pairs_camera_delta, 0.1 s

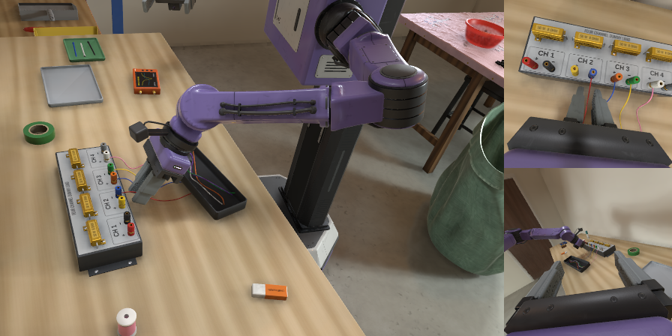R -216 -409 1075, -6 69 -73, -100 -5 3, 94. L -217 48 822, -60 73 32, -42 -63 65, 18. Camera 630, 16 -76 -63

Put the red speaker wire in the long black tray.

R: position x=+0 y=+0 z=+0 | L: position x=-2 y=+2 z=+1 rotation rx=+0.2 ry=-0.4 rz=-0.1
